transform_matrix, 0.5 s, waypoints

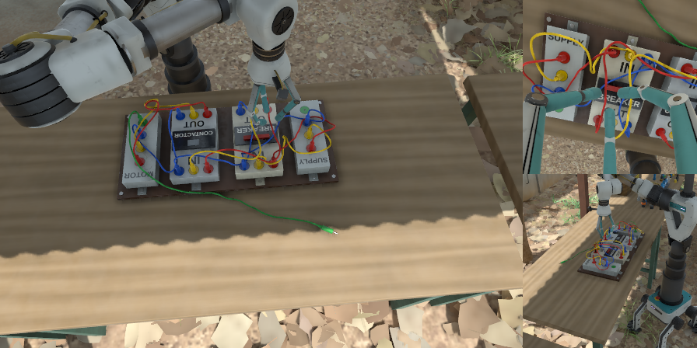R 447 -242 179, 1 -1 -100, -97 -22 -1, 26, tips 0 -20 200, 16 9 199, -17 10 200. Base. Camera 653 -693 876, -20 39 -90, 90 43 -2
matrix: 0.225 -0.974 0.012 0.447 -0.974 -0.225 -0.006 -0.242 0.009 -0.010 -1.000 0.179; gripper: 0.026; thumb: 0.000 -0.020 0.200; index: 0.016 0.009 0.199; middle: -0.017 0.010 0.200
base: 0.000 0.000 0.000

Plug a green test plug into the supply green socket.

matrix: -0.538 -0.843 0.008 0.551 -0.843 0.538 -0.002 -0.319 -0.003 -0.008 -1.000 0.164; thumb: 0.000 -0.019 0.199; index: 0.017 0.010 0.199
